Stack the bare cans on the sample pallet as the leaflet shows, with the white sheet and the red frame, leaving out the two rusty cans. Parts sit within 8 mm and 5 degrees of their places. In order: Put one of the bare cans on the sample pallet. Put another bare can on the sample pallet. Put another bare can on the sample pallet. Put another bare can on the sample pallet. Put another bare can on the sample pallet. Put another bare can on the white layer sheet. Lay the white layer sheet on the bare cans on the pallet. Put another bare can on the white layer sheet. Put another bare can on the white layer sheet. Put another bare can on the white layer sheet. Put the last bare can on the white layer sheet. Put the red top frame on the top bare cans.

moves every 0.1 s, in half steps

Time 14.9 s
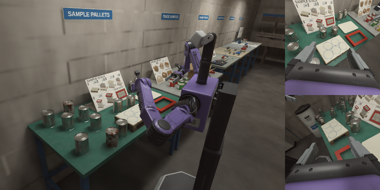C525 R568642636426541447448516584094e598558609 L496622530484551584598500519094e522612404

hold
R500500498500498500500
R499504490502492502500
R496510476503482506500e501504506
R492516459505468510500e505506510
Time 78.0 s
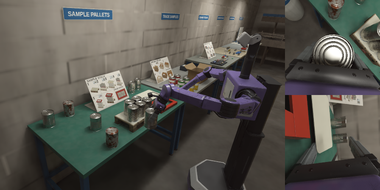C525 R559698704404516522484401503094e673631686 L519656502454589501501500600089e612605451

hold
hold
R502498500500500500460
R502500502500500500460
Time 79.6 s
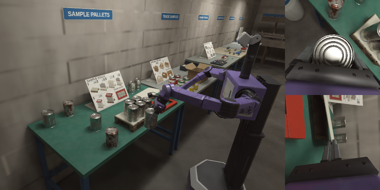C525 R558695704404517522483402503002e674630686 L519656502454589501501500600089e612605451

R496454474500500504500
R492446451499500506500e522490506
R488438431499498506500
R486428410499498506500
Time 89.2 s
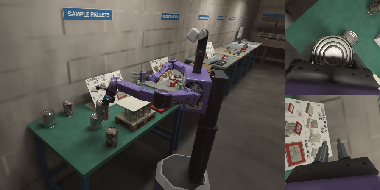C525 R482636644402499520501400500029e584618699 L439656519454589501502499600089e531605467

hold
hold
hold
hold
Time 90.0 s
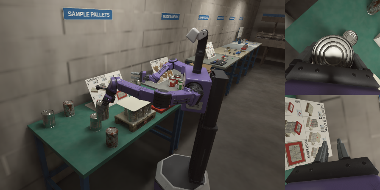C525 R482636645402499521501400500029e585618700 L438656520454589502503500600089e530605467

L527478533
L545464558500506500500
L558454575500512500500
L570450593500520500500
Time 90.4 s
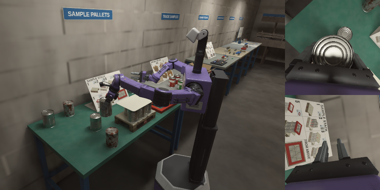C525 R482636645402499521501400500029e585618700 L444652528454589503505500600089e531602468

L578452599500524500500e497480512
L583460604500526500500
L585468604500526500500
L587480604500526500500
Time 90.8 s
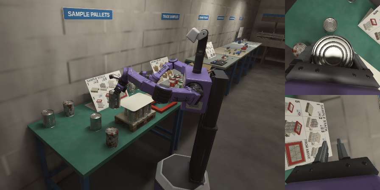C525 R482636645402499521501400500029e585618700 L456645543455589508518500598089e530598470

L591488604500526500500e488482527
L591494602500526500500
L590496598500524500500
L581496587500518500500
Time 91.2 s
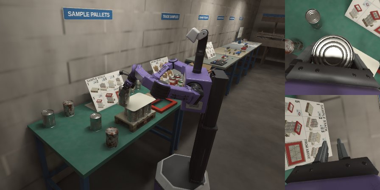C525 R482636645402499521501400500029e585617700 L473644563457589516535500594089e528595476

L570496574500512500500
L555496557e487488533
L538496542500504500500e490494527
L522496522e495498516
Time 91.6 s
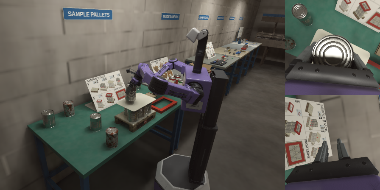C525 R482636645402499521501400500029e585617700 L484644574457589518540500592089e525592482

Le499496506
L504496500
hold
hold
L492508503
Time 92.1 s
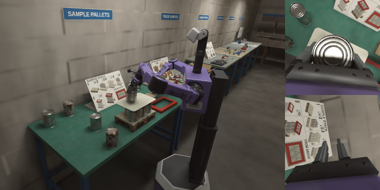C525 R482636645402499521501400500029e585618700 L485644575458589518540500592089e525591483

L483522507500500498500
L477532508
L479530508
L488520505500500500500
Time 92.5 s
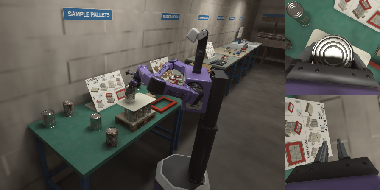C525 R482636645402499521501400500029e585618700 L481649577459589518540500592089e523594485

L496512502
hold
L502502500500500500510
hold
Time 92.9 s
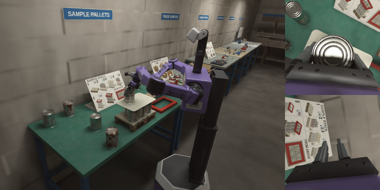C525 R482636645402499521501400500029e585618700 L480651577459589518540500592094e523595486

hold
hold
L502498498
L508484495
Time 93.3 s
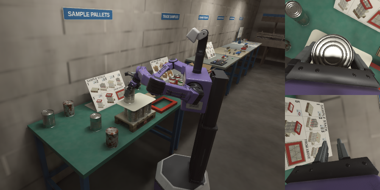C525 R482636645402499521501400500029e585618700 L481651577459589518540500592094e523594486

L517464491
L529438487
L535424485e522468482
L531424485e522470480
